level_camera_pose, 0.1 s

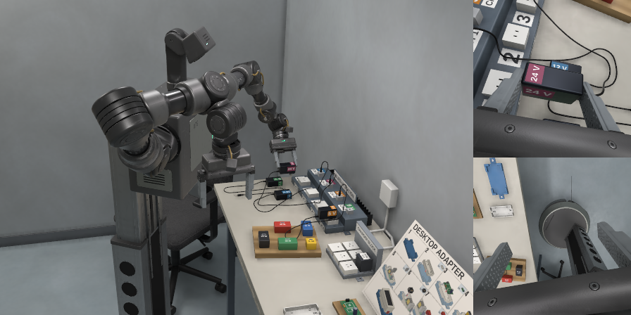R -18 678 1179, 0 100 0, -93 0 -37, 110. L 233 1058 2135, 16 65 -74, -98 0 -21, 69. Base. Camera 1179, 1 43 90, 100 -1 0
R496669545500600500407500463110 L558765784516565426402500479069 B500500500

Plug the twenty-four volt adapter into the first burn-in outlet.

R495669545 L561764784517562423402500479059
